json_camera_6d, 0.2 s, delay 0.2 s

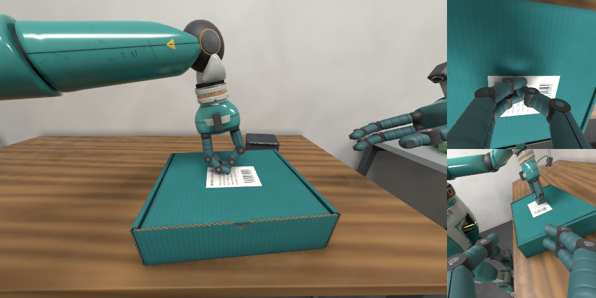R 257 -14 241, -94 34 9, 7 -7 100, 65, tips 0 -42 145, 12 41 147, -12 41 146. L 8 40 347, 18 89 43, 98 -20 -1, 0, tips 0 0 143, 12 0 144, -12 -2 144. Base. Head 0 24. Camera 1075, 0 -91 -40
{"right": {"position": [0.257, -0.014, 0.241], "rotation": [-0.345, -0.938, -0.040, 0.068, -0.067, 0.995], "gripper": 0.065, "thumb": [0.000, -0.042, 0.145], "index": [0.012, 0.041, 0.147], "middle": [-0.012, 0.041, 0.146]}, "left": {"position": [0.008, 0.040, 0.347], "rotation": [-0.075, -0.419, 0.905, 0.980, -0.199, -0.011], "gripper": 0.000, "thumb": [0.000, 0.000, 0.143], "index": [0.012, 0.000, 0.144], "middle": [-0.012, -0.002, 0.144]}, "base": [0.000, 0.000, 0.000], "head": [0.000, 0.416]}

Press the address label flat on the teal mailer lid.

{"right": {"position": [0.257, -0.014, 0.242], "rotation": [-0.345, -0.938, -0.039, 0.068, -0.067, 0.995], "gripper": 0.065, "thumb": [0.000, -0.042, 0.145], "index": [0.012, 0.041, 0.147], "middle": [-0.012, 0.041, 0.146]}, "left": {"position": [-0.012, 0.045, 0.349], "rotation": [-0.077, -0.414, 0.907, 0.982, -0.191, -0.003], "gripper": 0.000, "thumb": [0.000, -0.018, 0.132], "index": [0.012, 0.013, 0.137], "middle": [-0.012, 0.010, 0.137]}, "base": [0.000, 0.000, 0.000], "head": [0.000, 0.416]}
